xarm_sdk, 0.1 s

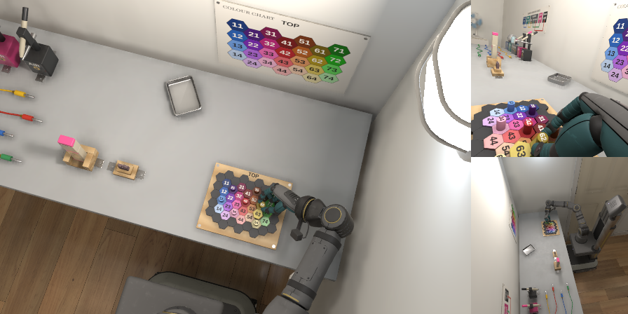R 429 -137 844, -27 55 -79, 76 63 17, 3, tips 14 27 105, 13 49 105, 6 37 55. Base. Camera 133 -147 2144, 29 8 -95, 26 -96 0
arm.set_servo_cartesian([429.2, -137.0, 844.5, 167.6, -35.9, 136.9])
arm.set_gripper_position(34)
arm.move_thumb(13.8, 27.5, 104.6)
arm.move_index(13.2, 49.4, 105.1)
arm.move_middle(5.6, 37.1, 55.2)
base.move(0.0, 0.0, 0.0)

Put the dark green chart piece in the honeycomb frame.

arm.set_servo_cartesian([429.9, -138.1, 839.5, 166.5, -35.3, 141.5])
arm.set_gripper_position(3)
arm.move_thumb(13.8, 34.5, 102.6)
arm.move_index(13.6, 43.4, 103.3)
arm.move_middle(5.5, 37.0, 55.9)
base.move(-0.1, -0.1, 0.0)
